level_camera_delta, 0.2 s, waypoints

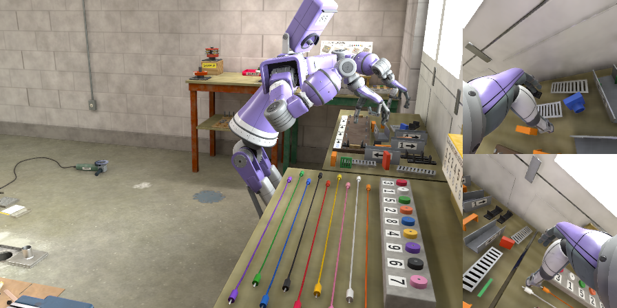R 516 398 1632, 0 100 1, 97 0 -23, 83, tips 15 -2 125, 24 95 126, 7 95 125, -10 40 66. L 837 466 2226, 0 100 0, -98 0 -20, 83, tips 15 2 124, 24 -95 125, 6 -96 125, -10 -40 66. Base. Camera 1499, 0 31 95, 100 0 0

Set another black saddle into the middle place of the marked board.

R514509508499501500499t500500500i500499500m500500500r500500499 L501500500500500500499t500499500i500500500m500501500r500500501 B500500500
